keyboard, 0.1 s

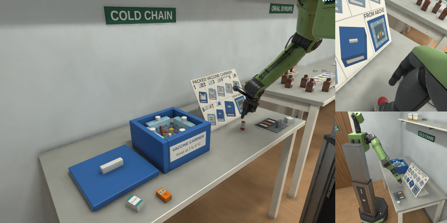R 394 454 1008, -18 97 17, 63 -2 78, 21, tips 15 22 124, 15 72 126, 6 43 74, -10 40 66. Base. Camera 548, -1 39 92, 100 4 0

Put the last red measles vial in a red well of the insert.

> f8 k1
